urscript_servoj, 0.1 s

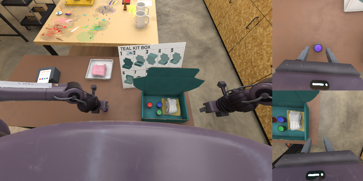R joints 88 98 -112 131 -64 -19 109, 307 -361 172, 14 0 -99, 16 -99 2, 42. L joints 75 63 -123 125 -41 -41 -45, 330 227 77, 26 0 -97, -1 -100 0, 58. Torso joints 829. Base. Camera 117 2 740, 45 2 -89, 5 -100 0
servoj([1.5335, 1.7081, -1.9480, 2.2907, -1.1183, -0.3370, 1.9104]) # right
rq_move(158) # right
servoj([1.3172, 1.1026, -2.1455, 2.1751, -0.7104, -0.7213, -0.7778]) # left
rq_move(120) # left
set_torso([0.829])
set_base([0.000, 0.000, 0.0000])

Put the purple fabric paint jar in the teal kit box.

servoj([1.3095, 1.0945, -2.1468, 2.1661, -0.7012, -0.7229, -0.7811]) # left
set_base([0.000, 0.000, -0.0002])
